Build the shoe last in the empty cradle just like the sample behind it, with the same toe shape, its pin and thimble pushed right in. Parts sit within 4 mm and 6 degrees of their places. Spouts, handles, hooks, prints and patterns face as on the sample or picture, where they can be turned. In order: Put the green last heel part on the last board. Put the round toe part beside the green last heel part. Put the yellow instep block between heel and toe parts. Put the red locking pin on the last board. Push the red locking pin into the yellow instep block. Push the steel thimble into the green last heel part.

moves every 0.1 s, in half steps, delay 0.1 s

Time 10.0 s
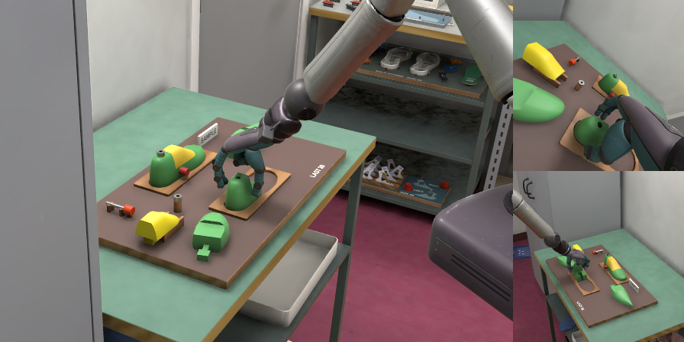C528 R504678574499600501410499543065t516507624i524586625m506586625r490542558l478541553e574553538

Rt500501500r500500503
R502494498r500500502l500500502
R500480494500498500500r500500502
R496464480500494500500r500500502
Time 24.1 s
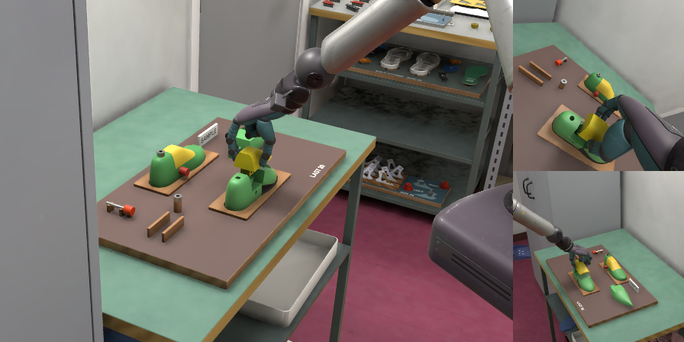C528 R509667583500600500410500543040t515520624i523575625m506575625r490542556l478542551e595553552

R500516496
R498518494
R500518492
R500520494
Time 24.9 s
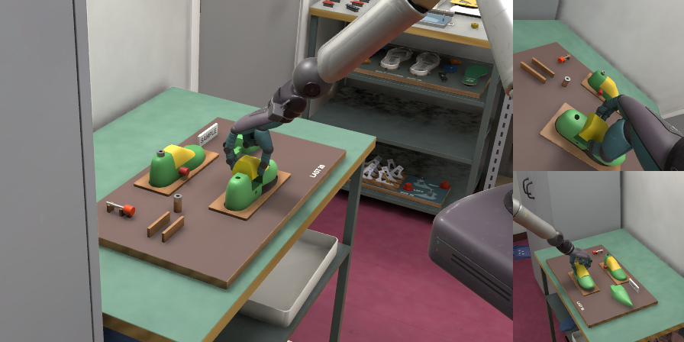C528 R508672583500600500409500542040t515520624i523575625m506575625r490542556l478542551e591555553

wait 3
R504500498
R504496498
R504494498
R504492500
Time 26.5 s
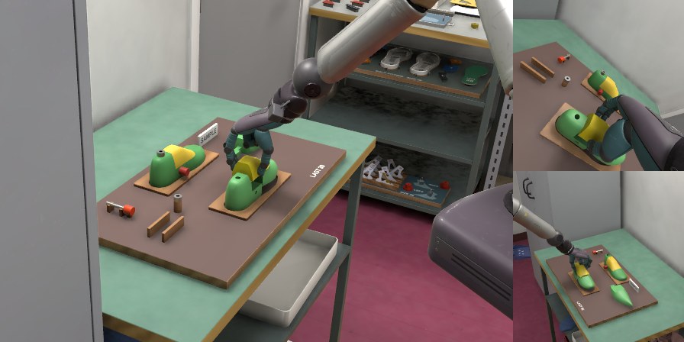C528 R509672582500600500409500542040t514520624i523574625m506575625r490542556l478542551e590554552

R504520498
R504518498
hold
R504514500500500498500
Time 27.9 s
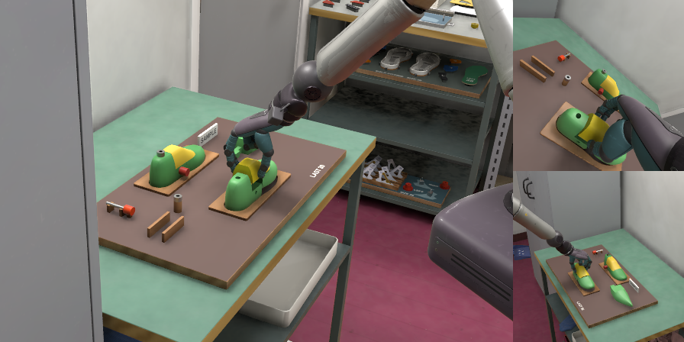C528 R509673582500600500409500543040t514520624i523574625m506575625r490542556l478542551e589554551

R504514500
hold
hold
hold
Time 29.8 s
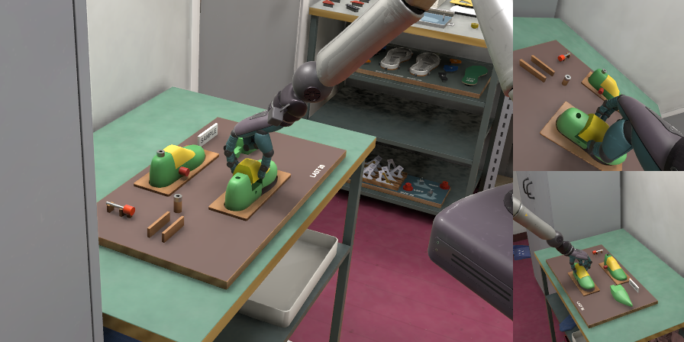C528 R509673582500600500409500543040t514520624i523574625m506574625r490542556l478542551e589555551

hold
hold
hold
R502498500500502500500
R502500500
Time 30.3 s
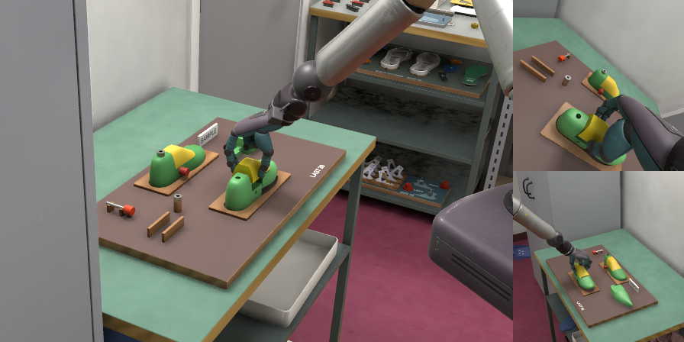C528 R509673582500600501409500543040t514520624i523574625m506574625r490542556l478542551e589554551

R502504500
R502510500
R504516500
hold
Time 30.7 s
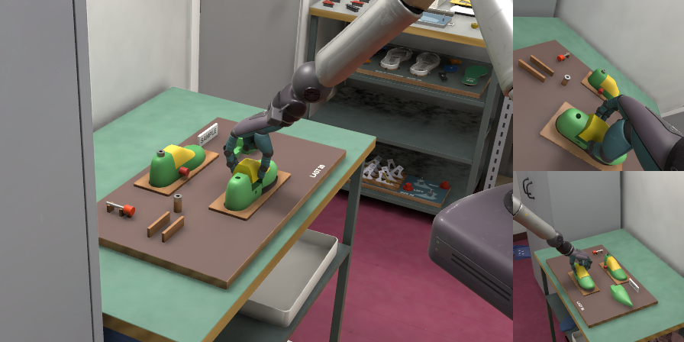C528 R509673582500600501410500543040t514519624i523574625m506574625r490542556l478542551e588554550

hold
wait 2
R504516500
R506520500
R506522500
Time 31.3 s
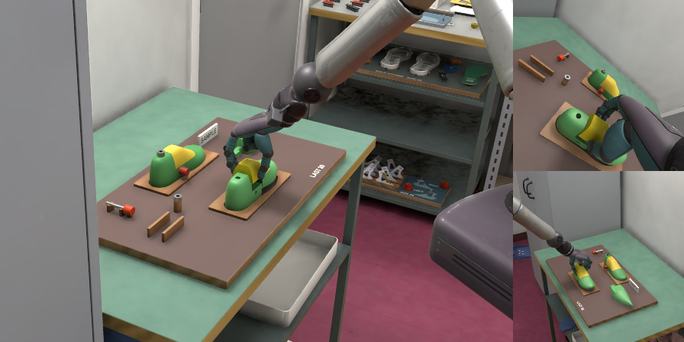C528 R508674583500600501410499543040t514519624i523574625m506574625r490542556l478542551e587555550

R506524500
hold
hold
hold
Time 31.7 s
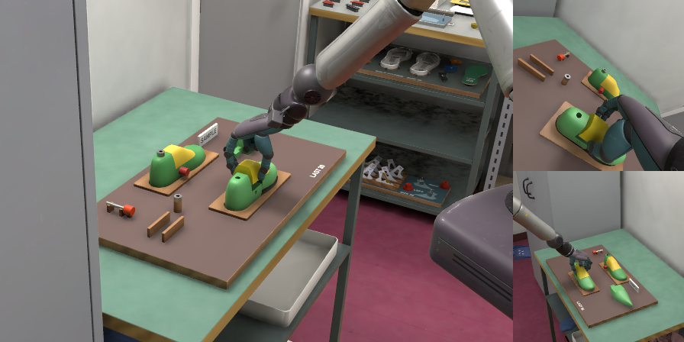C528 R509674583500600501410499543040t514519624i523573625m506574625r490542556l478542551e587555550

hold
hold
R504530494504500496500
R502534494510502494500
R500538496
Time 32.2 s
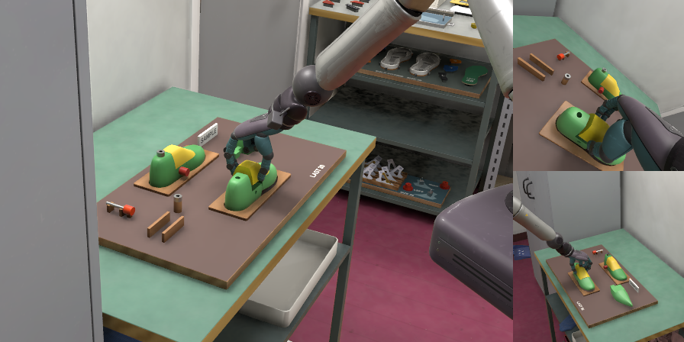C528 R509675583500600502410499543040t514519624i523574625m506574625r490542556l478542551e586555550

R502538498e435510455
R504538502500500500500e468520494
R506538504494500502500e492526518
R506536504e500526526
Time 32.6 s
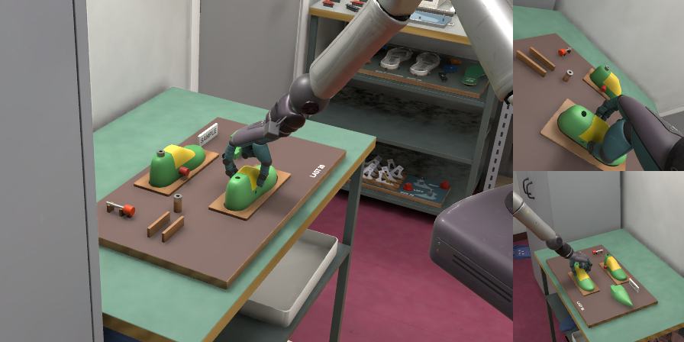C528 R508678582501600505410499544040t514518624i523573625m506573624r490542556l478542551e577555543

R506530504e496520516
R506516500502500498500e482504488
R504502498506500496500e472492466
R504500498e471490464
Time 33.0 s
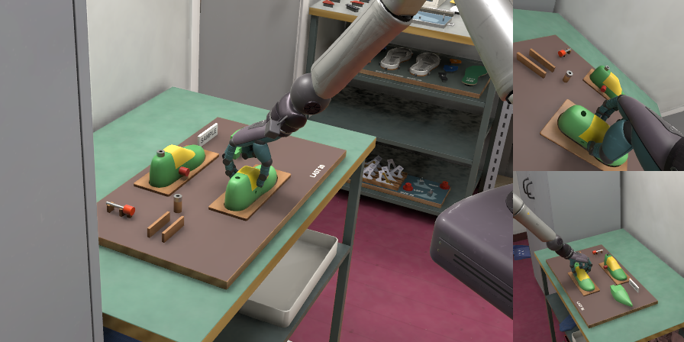C528 R508678582500600504410499544040t514518624i523573625m506573624r490542556l478542551e579556546

R504500498504500496500e478494474
Re486498486
hold
hold
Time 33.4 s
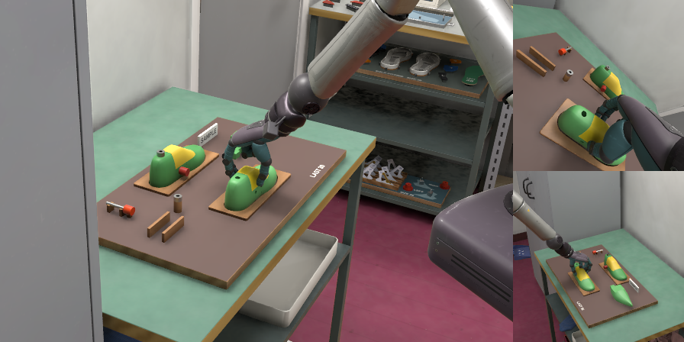C528 R508678582502600506410500544040t514519624i523573625m506574625r490542556l478542551e576554542

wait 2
Rt503527493i499487497m500487496r500501500
Rt501509499i500496499m500496499
Rt500499500i500501500m500501500r500499500
Rt500497500i500503500m500503500r500499500
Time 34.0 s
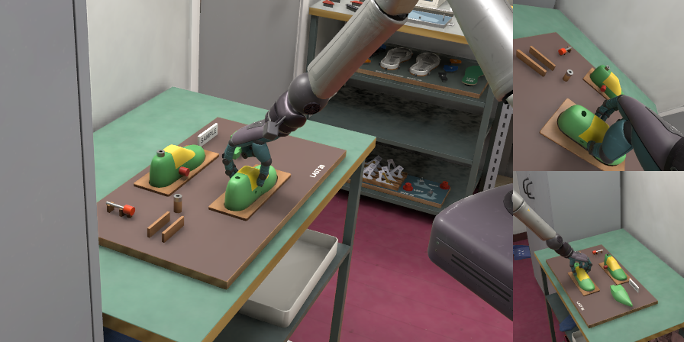C528 R508678582502600506410500544042t514518624i523574625m506575625r490543556l478542551e576554541

Rt500495500i500505500m500505500
Rt500491500i500510500m500510500r500499504l500499503
Rt501493500m500508500
Rt501497500i500504500m500504500r500499507l501498506
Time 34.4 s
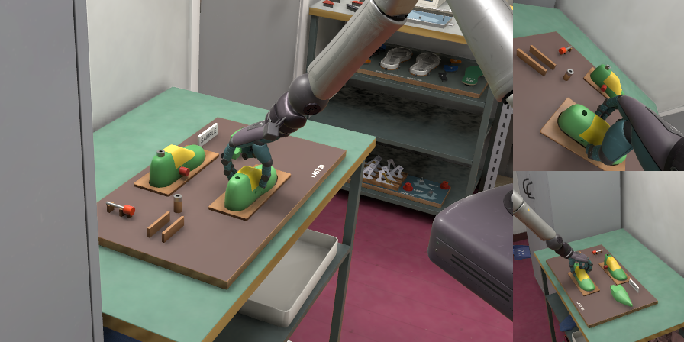C528 R508678582502600506410500544056t514511624i523581625m506582625r490541558l478541552e576554541

R502496500l500499503
R502480498500504502500m500499500r500500504
R498460498498512502500l500500502
R484434492492534506500r500500502
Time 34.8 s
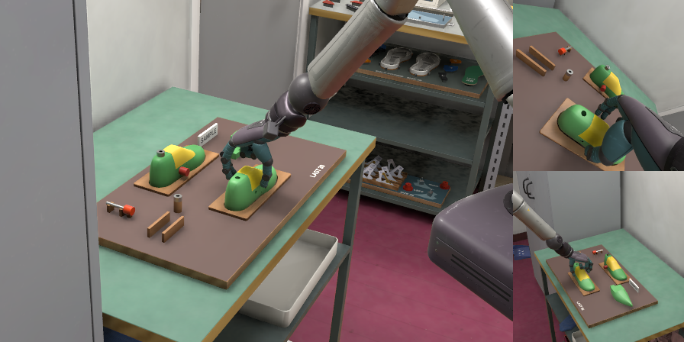C528 R508677582502600506410500544059t515510624i523583625m506584625r490540564l478540556e576554541

R464416484484556510500
R434424467480574516500l500500502
R409442455480584520500r500500501e414490371
R389470444482590524500e384520348
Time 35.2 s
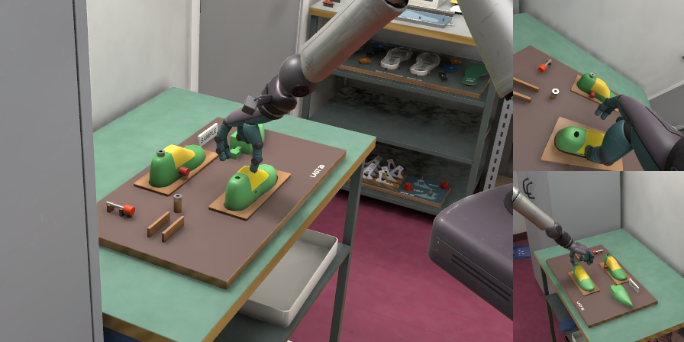C528 R502666580498600498426500568059t515510624i523583625m506584625r490540565l478539558e576549534

R377490440484592526500e374548340
R375508438488594528500e376576340
R375520436492594530500
R377532434496594532500
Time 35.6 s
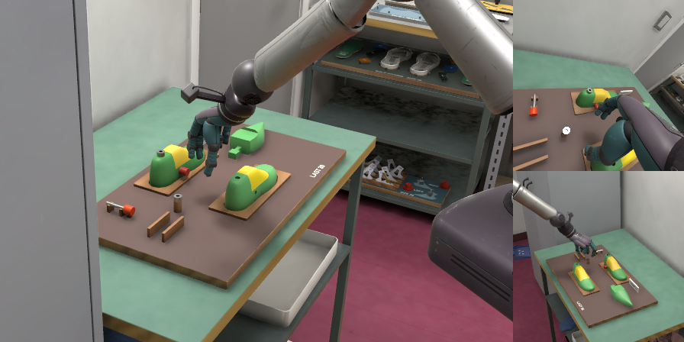C528 R483665571483598493467500594059t515510624i523583625m506584625r490540566l478540559e558553512

R377540434500592532500
R383548436502590532500
R393550439506584530500
R415548449506570524500
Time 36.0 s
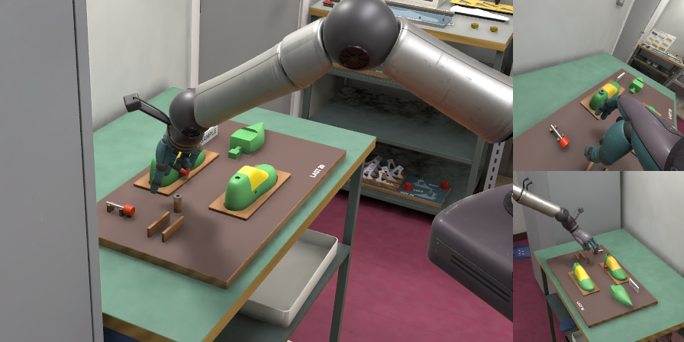C528 R462672562465593507520500598059t515510624i523583625m506584625r490540566l478540559e540578489

R441542459506554518500
R466528476504534512500
hold
R496506494
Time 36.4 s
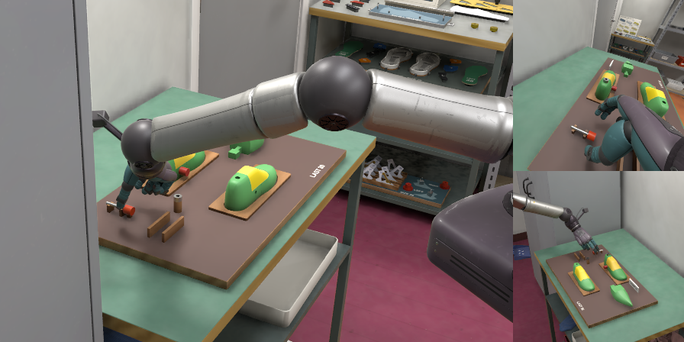C528 R454677557461590519543500590059t515510624i523583625m506584625r490540566l478540559e536593487

hold
hold
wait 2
Rt500498501i499503501m500495499
Rt500491501i497511501m499479490
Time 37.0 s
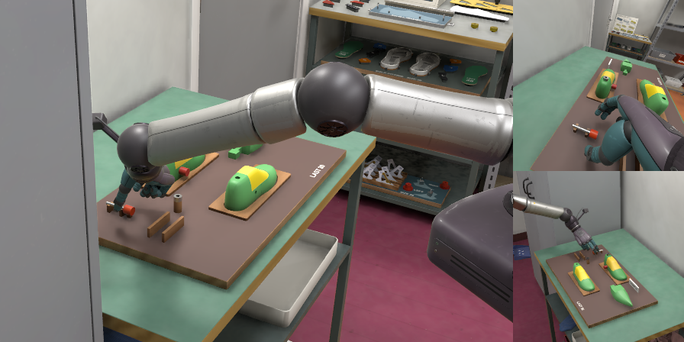C528 R453678557461590519544500590059t515510624i523583625m506584625r490540566l478540559e536594487

Rt500483500i494516500m499466472
Rt500481499i494515499m500466457
Rt500486498i494512498m501482463
Ri497507498m501493480
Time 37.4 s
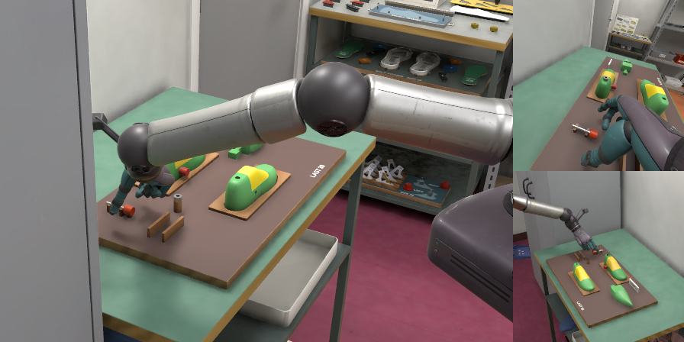C528 R453678557461590519543500590065t515495625i518599626m505550599r490540566l478540559e536594487

Rm501498493
Rm500499495
Rt500505501i500494501
R502504500t500511502i500489502
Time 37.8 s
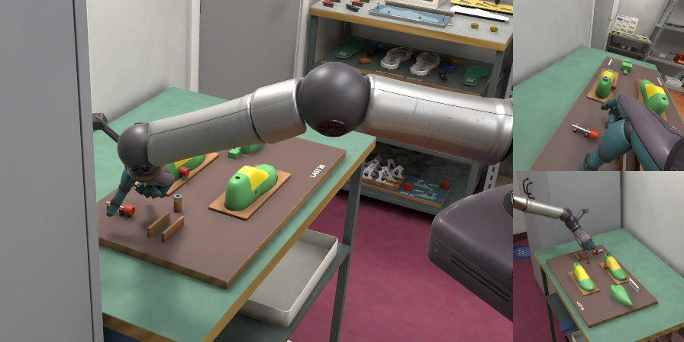C528 R453678557461590519543500590072t515488623i515606624m506543577r490540566l478540559e536594487

R502510500t500514501i500488501
R502516500t500513500i500487500
R502518500t500510500i500488500
R502518500t500511500i500488500
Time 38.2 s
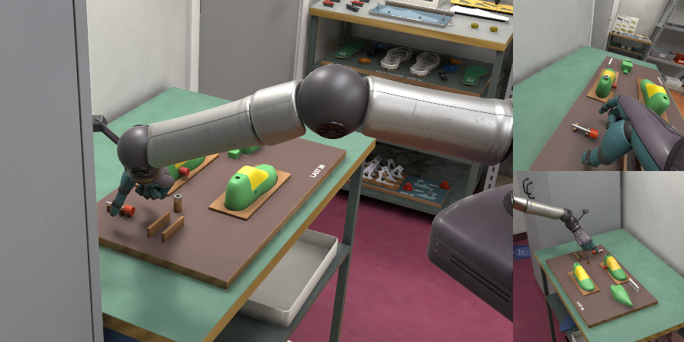C528 R453680557461590519543500590048t515503624i515590625m506544574r490540566l478540559e536595487

R502518500t500513500i500487500
R502518498t500511500i500488500
R504518498t500510500i500488500
R504514498t500509500i500495500
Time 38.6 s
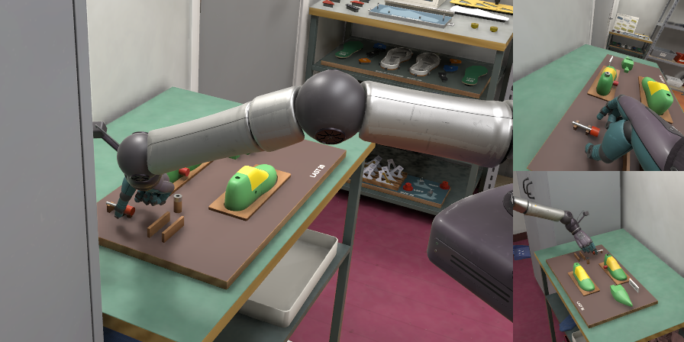C528 R453682557461590519543500590030t515515625i515576625m506543574r490540566l478540559e535597487

Rt500508500i500495500
Rt501506498i501491498m500500499r500500499l501500500
Rt500502500i499498500m500500501r499500500
Rt501508498i501492498m500500499r500500499
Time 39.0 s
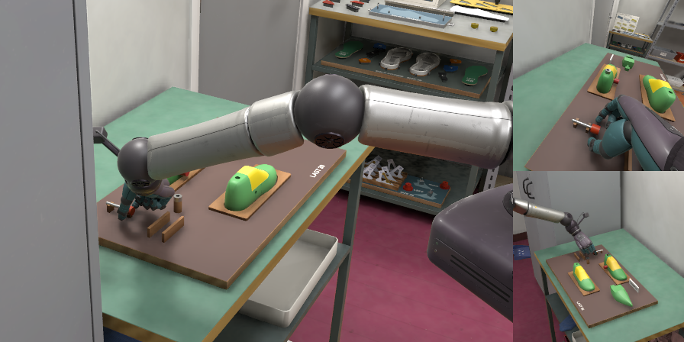C528 R453684557461590519543500590016t515525624i516568625m506543574r490540566l478540559e535598488

Rt500499501i499503501m500500501r500500501
Rt500503500i500497500
Rt499501501i499499501
Rt500504500
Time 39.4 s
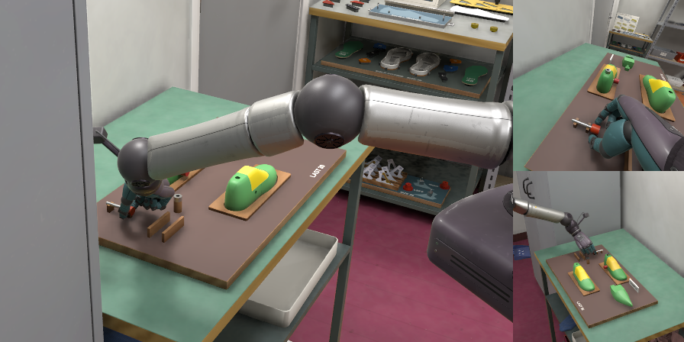C528 R453684557461590519543500590012t515527624i516566625m506543574r490540566l479540559e535599488

Rt500504500i500496500
Rt500504500i500495500
Rt500504500
Rt499500500i500499500
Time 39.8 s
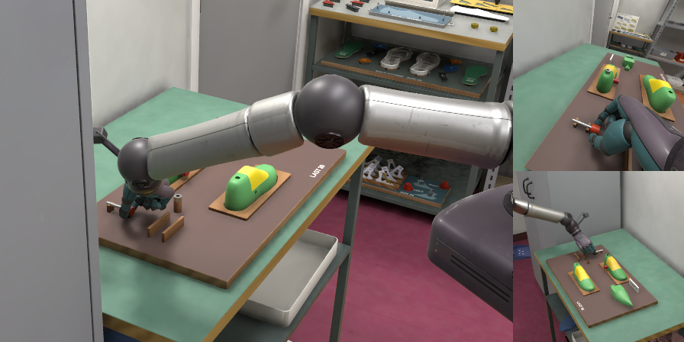C528 R453684557461590519543500590006t515532624i515561626m506543574r490540566l479540559e535598488

R502498500t501512496i502488495m500500498r500500498l500500499
Rt502524490i504476489m500500497r500500497l500500497
Rt504532485i506469484
R502494500m500500497r500500497
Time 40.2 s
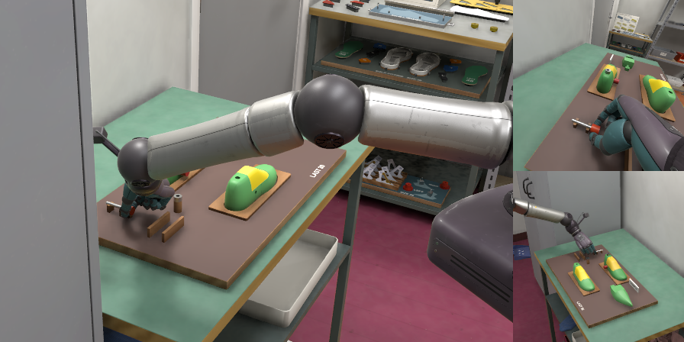C528 R453684557461590519544500590003t516534624i519560625m506543573r490540565l479540558e535599488

R498476498i496471484m500500497r500500497l501501498
R506458500t511528487m500500497l501501498
R520426502500500498500t512529487i504470485m500500497r500500497l501501498
R538400507498500498500m500500497r500500497l500500498
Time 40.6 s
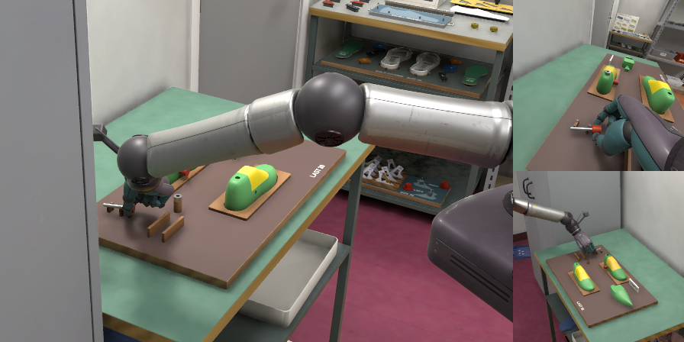C528 R453683557461590519544500590002t510535623i517559625m506543569r490540562l479540555e536597487

R568394511498500496500
R596402517496500494500i505471486m500500497r500501497l500500498
R622418522496500492500
R636432524496500492500m500500497l500501498e554380483
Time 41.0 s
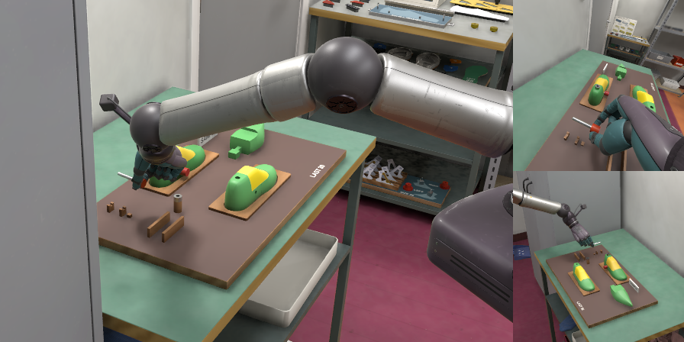C528 R461668559462591518543500590003t517534624i516559625m506544566r491540559l479540553e539581484

R646448526496500492500m500501498r499501499
R648460526496500492500
R652474528496498490500
R652486528t503531486m500501499r500501499
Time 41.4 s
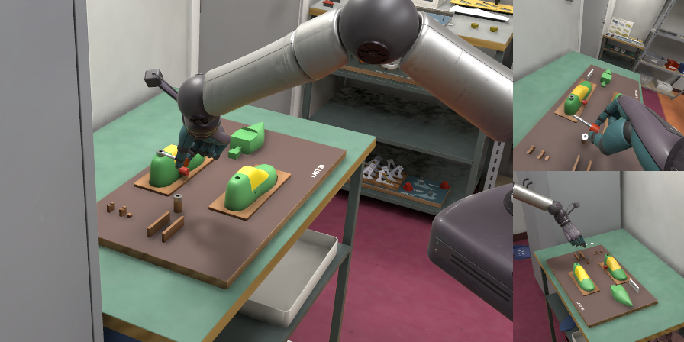C528 R481659562466592516543500590003t518534624i516559625m506544563r490542557l479541551e548564481

R654500528496500492500
R652516526496500492500
R646536526496500492500
R636558526496500490500
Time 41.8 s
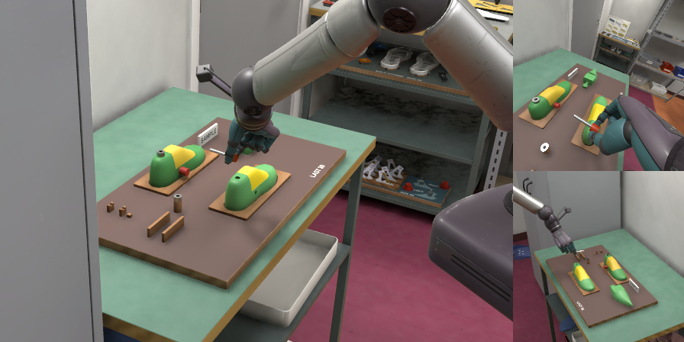C528 R504658567469594514543500590004t518534624i516559625m506545563r490542556l478541551e555554481

R614580522t502531486i506471485r500501500
R590596517498500492500
R560594509498500494500
R536578506498500494500
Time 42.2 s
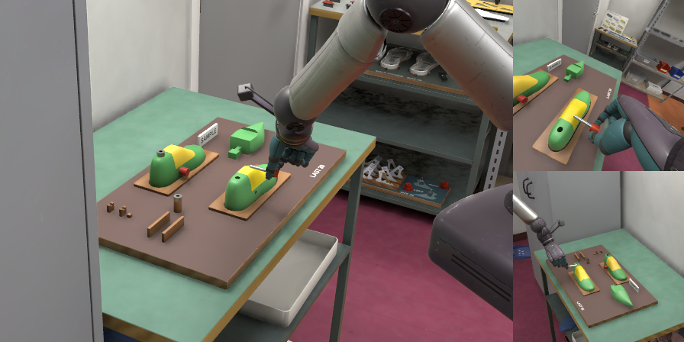C528 R523669570473596512542500591004t518534624i516559625m506545563r490543556l478541551e553556482

R518552502
hold
hold
Rt501530486
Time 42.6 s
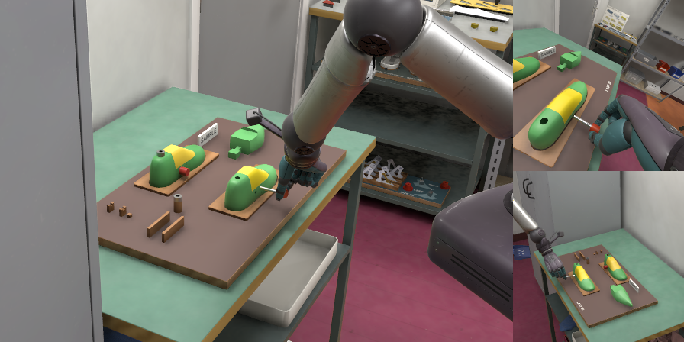C528 R527679571476596512542500591004t518534624i516559625m506545563r490543556l478541551e548564483

hold
hold
R502498500498494498500
R502498500496486494500
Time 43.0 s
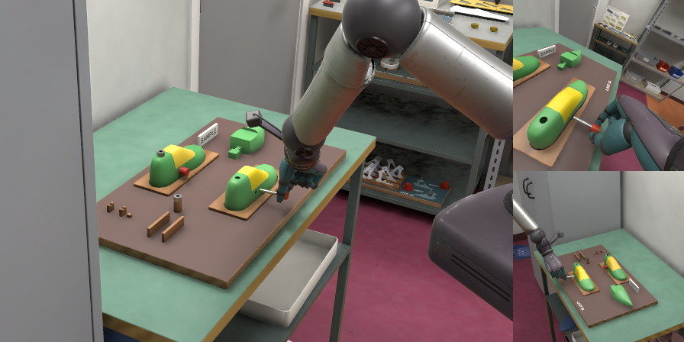C528 R527680571476596512542500591004t516534624i516559625m506545563r490543556l478541551e547564483

R500498502494480492500
R500500502494478490500
R494500504
R490500506
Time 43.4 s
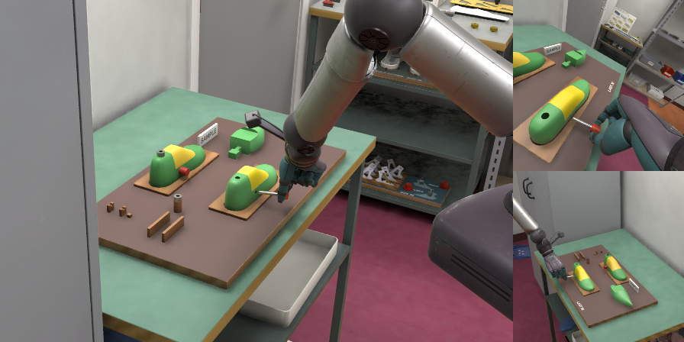C528 R527680571479597507535501594004t516534624i516559625m506545563r490543556l478541551e548562486

R486502508496496492500e504492534
R484500508494498486500
R486498508
R492498504496500492500
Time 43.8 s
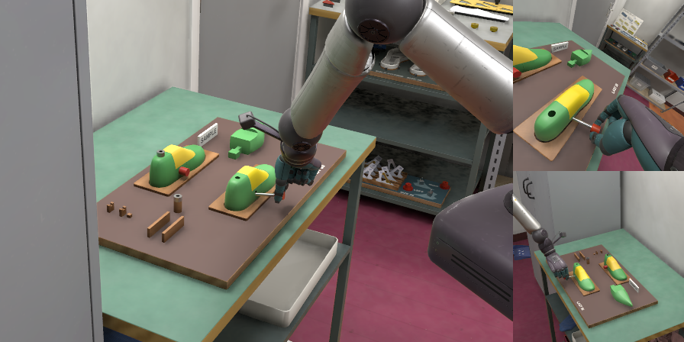C528 R525680572483598505531501595004t515534624i516559625m506545563r490543556l478541551e549561491

hold
Rt507530486i506470485
hold
R502498500
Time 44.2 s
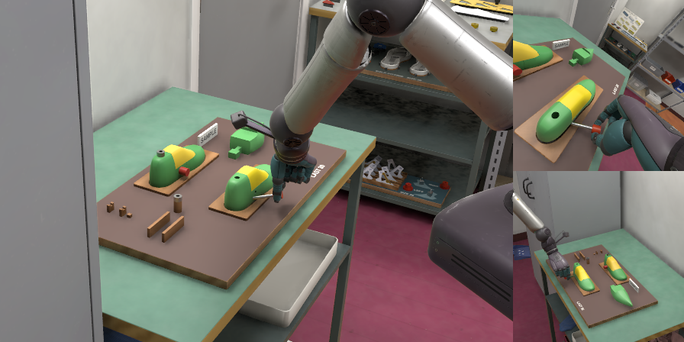C528 R524680572487599503531502595003t512534623i516559625m506545563r490543556l478541551e549560494

Rt508529487i505472486
R508498496502506506500t508527488i505474487
R514496494504512512500t508525489i504475488
R518496490508518518500t508524490i504476489
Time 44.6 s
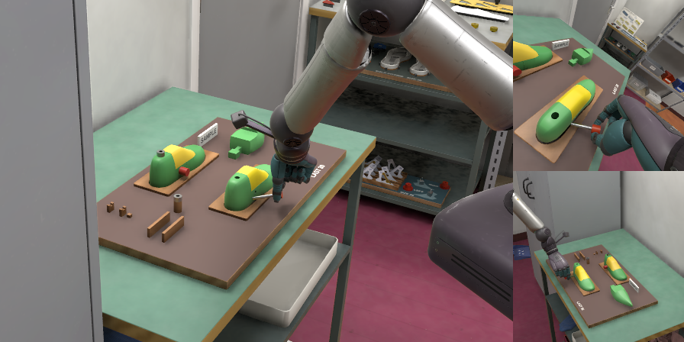C528 R524680572485599503532502595003t513534623i516559625m506545563r490543556l478541551e549560493

R520496490508518518500
R516498492506514514500t506523491i503477490
Ri504478491
Rt503523491
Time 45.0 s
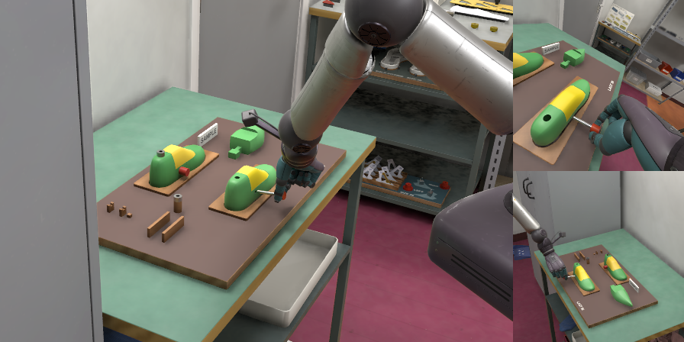C528 R526680571478597508540501592004t517534624i517559625m506545562r490543556l478541551e548562488

hold
hold
R502500498500506496500
R500500498498512492500
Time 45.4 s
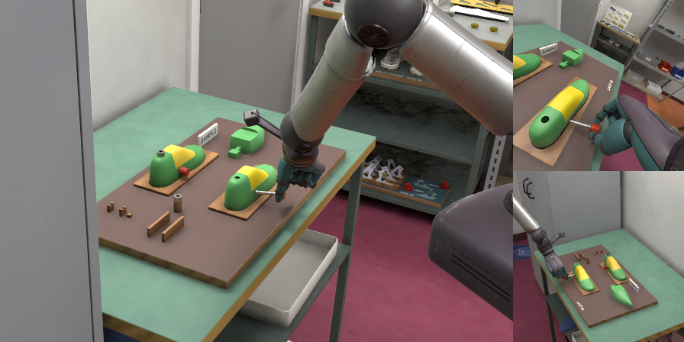C528 R526680571477597509541502591004t516534624i520560625m506545562r490543556l478541551e548562487

R500500498496516490500t505521492i500477490
R500500498494518488500
hold
Ri504479491
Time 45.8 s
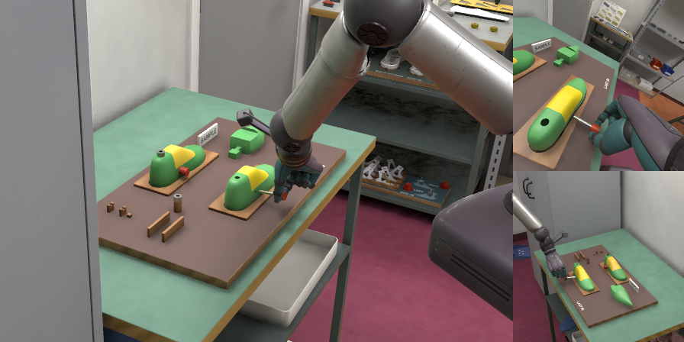C528 R526680571483598509548501588004t518534624i516559625m506545562r490543556l478541551e548562489

hold
hold
Rt501522492
Rt500522492
